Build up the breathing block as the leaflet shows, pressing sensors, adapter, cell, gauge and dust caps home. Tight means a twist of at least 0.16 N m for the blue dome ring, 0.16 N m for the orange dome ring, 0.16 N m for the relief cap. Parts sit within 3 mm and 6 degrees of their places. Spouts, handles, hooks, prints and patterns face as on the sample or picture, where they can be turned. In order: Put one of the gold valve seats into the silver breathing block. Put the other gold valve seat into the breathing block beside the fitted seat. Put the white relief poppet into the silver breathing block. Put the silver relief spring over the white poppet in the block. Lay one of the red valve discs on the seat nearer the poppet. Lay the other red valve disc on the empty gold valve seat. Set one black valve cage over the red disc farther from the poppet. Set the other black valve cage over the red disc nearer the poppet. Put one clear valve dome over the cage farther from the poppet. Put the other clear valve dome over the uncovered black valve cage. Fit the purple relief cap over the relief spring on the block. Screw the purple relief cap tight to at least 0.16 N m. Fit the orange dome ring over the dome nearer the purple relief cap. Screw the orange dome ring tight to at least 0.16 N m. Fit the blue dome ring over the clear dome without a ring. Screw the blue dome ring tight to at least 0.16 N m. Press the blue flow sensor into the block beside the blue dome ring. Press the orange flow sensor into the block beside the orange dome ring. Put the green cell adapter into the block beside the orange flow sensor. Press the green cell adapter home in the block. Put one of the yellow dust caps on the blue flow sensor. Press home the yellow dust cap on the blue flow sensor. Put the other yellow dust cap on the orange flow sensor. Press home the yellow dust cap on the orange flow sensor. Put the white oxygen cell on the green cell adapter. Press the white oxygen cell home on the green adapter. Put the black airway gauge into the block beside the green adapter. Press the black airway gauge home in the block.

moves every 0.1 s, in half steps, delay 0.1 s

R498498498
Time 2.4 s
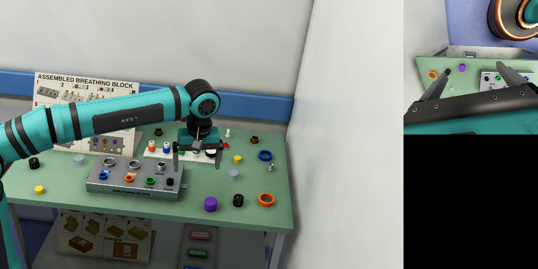C534 R504691488500600500401500483110

E499510
E498534
E496568
E495601
E493624
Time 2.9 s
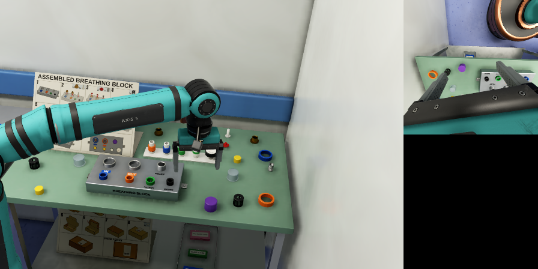C534 R504691488500600500401500483110

E493631
E493619
E495592
hold
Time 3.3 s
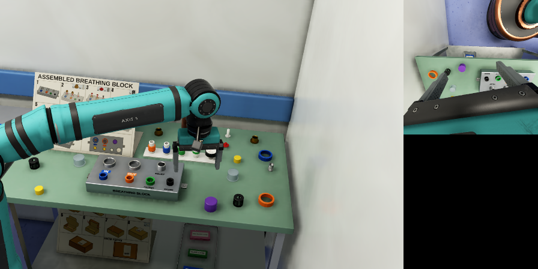C534 R504691488500600500401500483110

hold
hold
hold
hold
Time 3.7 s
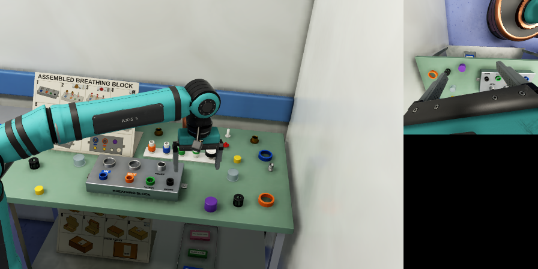C534 R504691488500600500401500483110

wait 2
B499498500
B497489500
B493475500
B489459500
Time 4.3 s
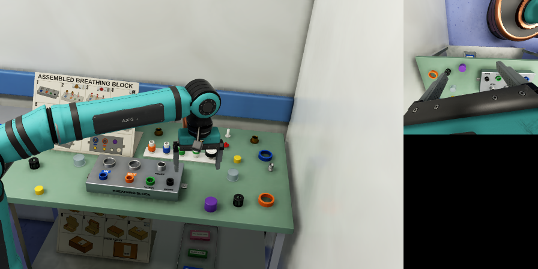C534 R505690488500600500401500483110

B486449500
B485445500
B486448500
B488456500
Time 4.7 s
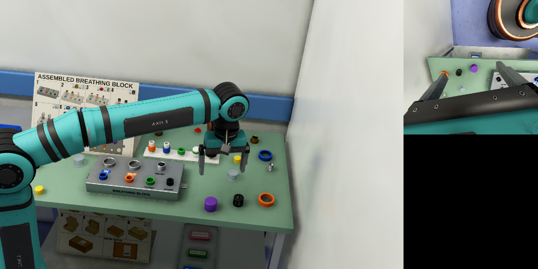C534 R525691486500600500401500483110

B492470500
B496486500
hold
hold
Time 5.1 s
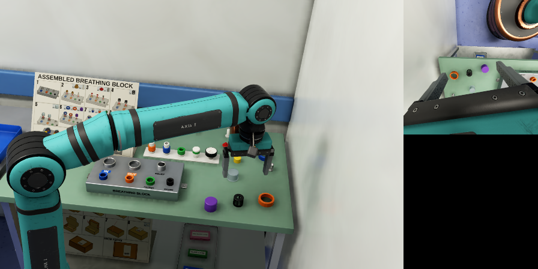C534 R539691484500600500401500483110

hold
hold
hold
hold
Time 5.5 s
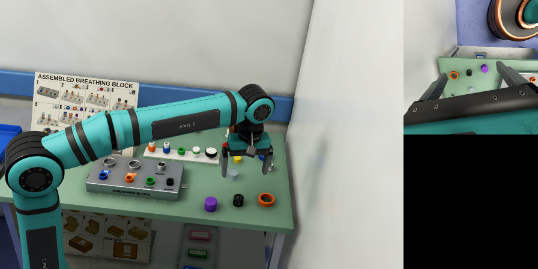C534 R538691485500600500401500483110

hold
R502500513500500500460
R506502534500498500460
R515508568500496500460
R520514597500494500460
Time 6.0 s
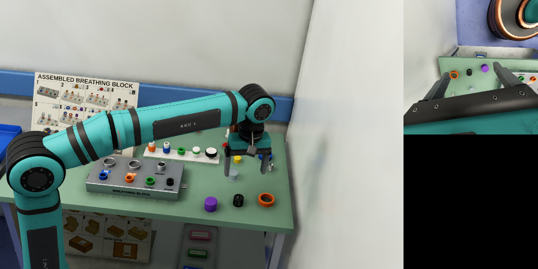C534 R539691486500600500402500483086

R525518620500490500472
R526520633500486500500
R527522638502482500500
R528524640502478498500
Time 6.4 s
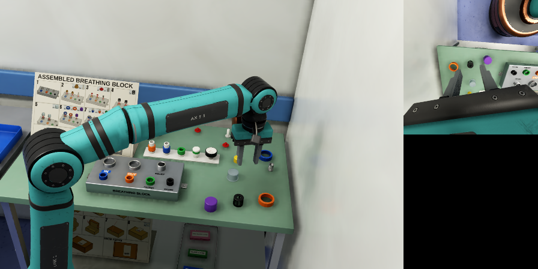C534 R543694503500600499402500478040

R528526637502476499500
R528528637502474499500
R527530637502472501500
R529530638502470501500
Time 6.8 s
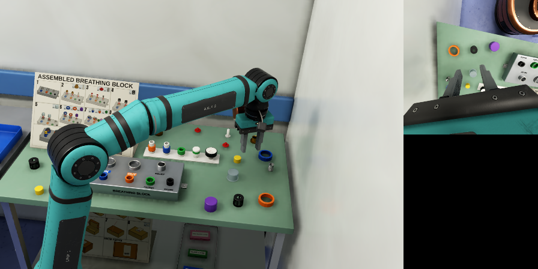C534 R547698526500600500406500466040

R528532639500468500500
R527534638500468500500
R527536637500466500500
R527540635503466499500
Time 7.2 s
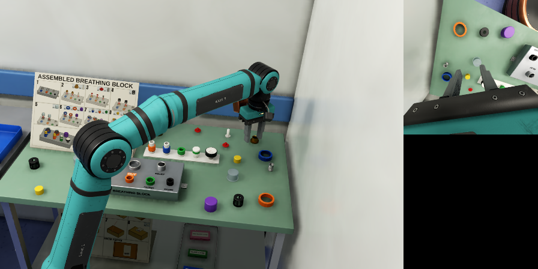C534 R552703548500600499413500451040

R527542633503464499500
R526544633503464500500
R527546632500462500500
R527550631500462500500
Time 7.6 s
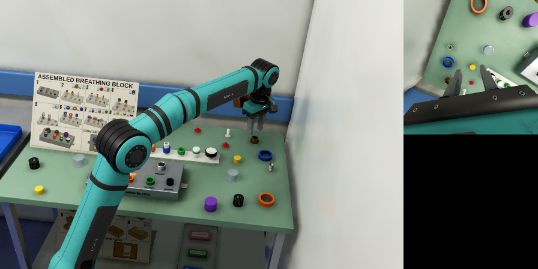C534 R557710570500600500424500435040

R525554630500462500500
R526558627501462499500
R525564626502464499500
R526572621502464499500
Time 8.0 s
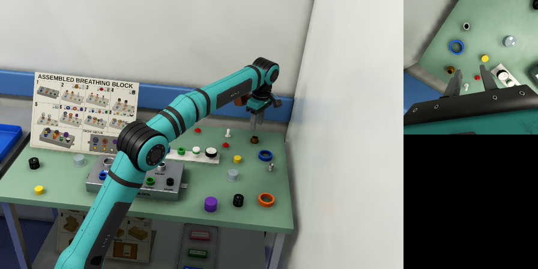C534 R561719591500600499440500420040

R523582615501466502500
R521590604501466502500
R516594584500472500500
R511594564502478499500
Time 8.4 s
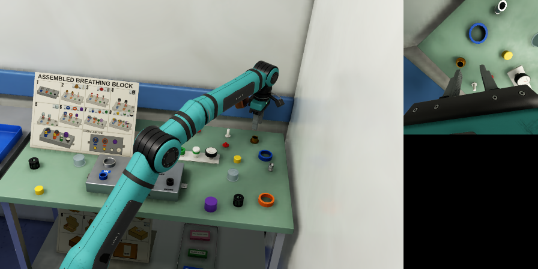C534 R565732610500600500456500410040

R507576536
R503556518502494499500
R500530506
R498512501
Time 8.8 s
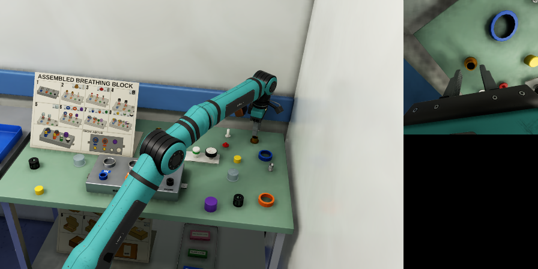C534 R567745619500600500465500406040

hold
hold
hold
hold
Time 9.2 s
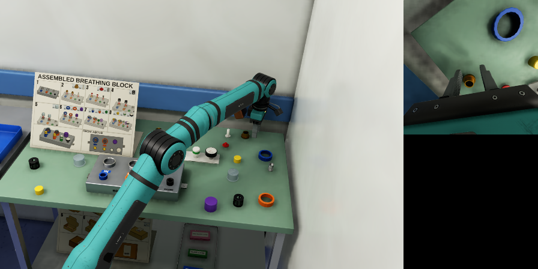C534 R567747619500600500465500406040

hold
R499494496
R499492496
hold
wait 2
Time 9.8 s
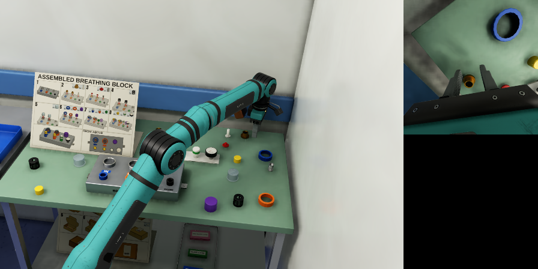C534 R567747619500600500465500406040

R486496492500498500500
R474496488500496500500
R457494493500488500500
R446492505500480500500
R450494528500468500500
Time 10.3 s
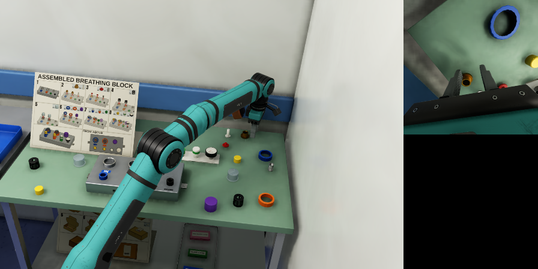C534 R564747618500600500467500406040

R460496546500462500500
R477500547500466500500
R488502539500474500500
R493500521
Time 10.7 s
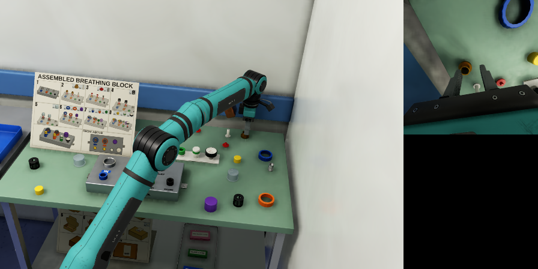C534 R558747624500600500485500401040

hold
hold
hold
R500502500
R500508502
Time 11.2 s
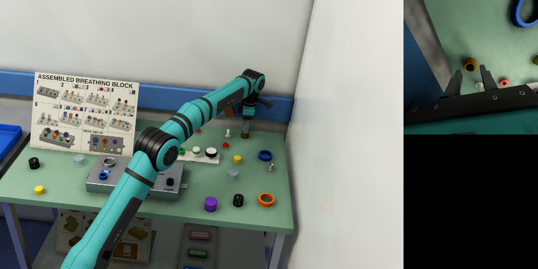C534 R557747627500600500491500400040

R500516500
R498520500
R498520498
R498518498
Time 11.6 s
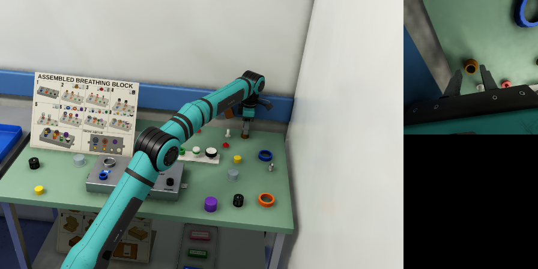C534 R557750627500600500491500400040

hold
R500506498
hold
hold
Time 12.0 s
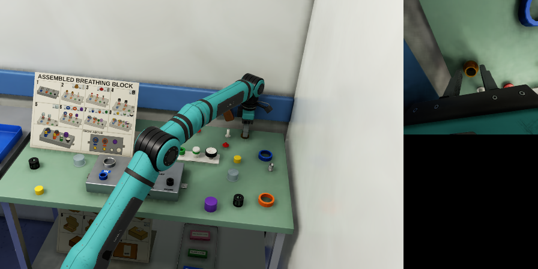C534 R557753627500600500491500400040

R498496496500500500480
R498496496
hold
hold
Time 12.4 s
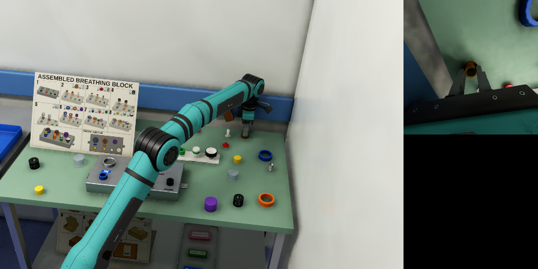C534 R557753627500600500491500400025

hold
R498496498500500500495
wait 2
R497482490
R492468479
R468450459500504500500
R438442439502508500500
R409444426500512500500
